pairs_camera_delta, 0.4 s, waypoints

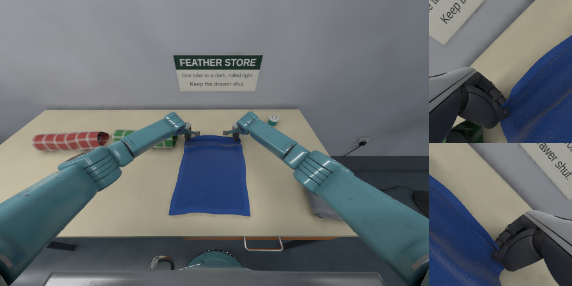R 111 -21 760, -1 68 74, -1 -74 68, 2, tips 14 42 122, 20 59 125, 4 58 124. L -137 -21 761, 1 67 75, 0 75 -67, 3, tips 14 -42 122, 19 -60 125, 4 -59 124. Base. Head 0 49. Camera 1372, 0 -66 -75

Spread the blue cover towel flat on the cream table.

R: position x=+3 y=+5 z=+4 rotation rx=-0.5 ry=+0.4 rz=-0.1 grip=-2 thumb thumb_x=+4 thumb_y=+24 thumb_z=-12 index index_x=+0 index_y=-21 index_z=-9 middle middle_x=+0 middle_y=-9 middle_z=-4 | L: position x=-2 y=+5 z=+4 rotation rx=-0.6 ry=-0.4 rz=+0.1 grip=-3 thumb thumb_x=+4 thumb_y=-24 thumb_z=-12 index index_x=+1 index_y=+20 index_z=-8 middle middle_x=+1 middle_y=+8 middle_z=-4 | base forward=+0 left=+0 turn_left=+0.0
